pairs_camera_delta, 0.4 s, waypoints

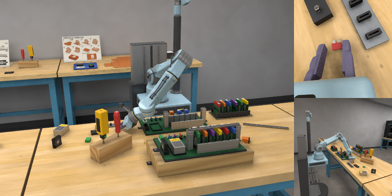R -155 158 1577, -80 55 23, 5 -33 94, 31. Base. Camera 686, -2 -94 -33

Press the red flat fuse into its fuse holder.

position x=-2 y=+4 z=-1 rotation rx=-0.2 ry=-0.2 rz=-0.5
